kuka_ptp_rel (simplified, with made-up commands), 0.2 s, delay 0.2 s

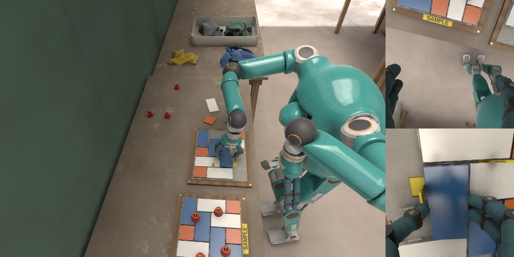R joints 89 27 -75 98 73 -89 99, 426 28 38, 14 -3 -99, 97 -18 14, 50, tips 0 -36 145, 12 31 146, -12 31 146. L joints 83 101 -43 121 -62 105 -43, 322 346 284, 0 0 -100, 0 -100 0, 126, tips 0 75 145, 12 -74 147, -12 -74 147. Torso joints 475. Base. Camera 600 754 995, -3 -69 -72, -99 9 -5

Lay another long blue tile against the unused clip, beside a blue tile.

R: PTP_REL {A1 0.13, A2 0.04, A3 0.13, A4 0.03, A5 0.16, A6 -0.13, A7 -0.02}
R: GRIP(57.0)
R: SET_thumb({thumb_x 0.0, thumb_y -2.3, thumb_z 0.0})
R: SET_index({index_x 0.0, index_y 3.9, index_z 0.0})
R: SET_middle({middle_x 0.0, middle_y 3.5, middle_z 0.0})
